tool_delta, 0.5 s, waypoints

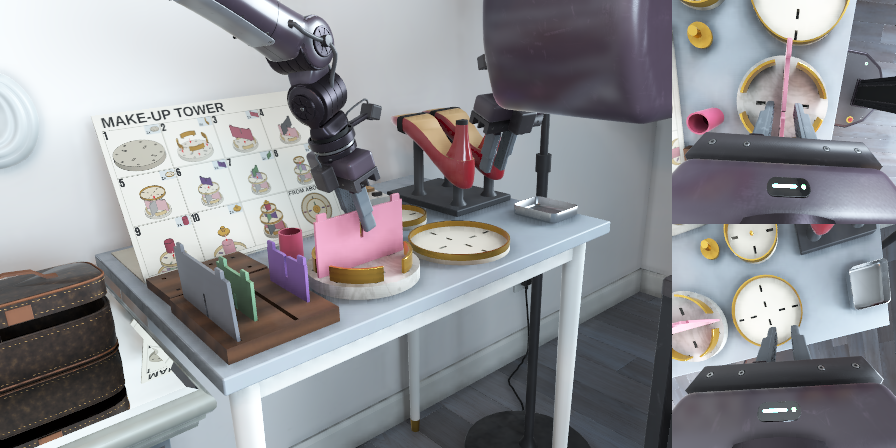R 252 237 986, -15 94 31, 90 0 44, 20. L 22 293 890, 26 95 19, 59 0 -81, 28. Base. Camera 389, -2 32 95, 100 6 0

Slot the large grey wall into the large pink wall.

L511498422503500492500 B500500500
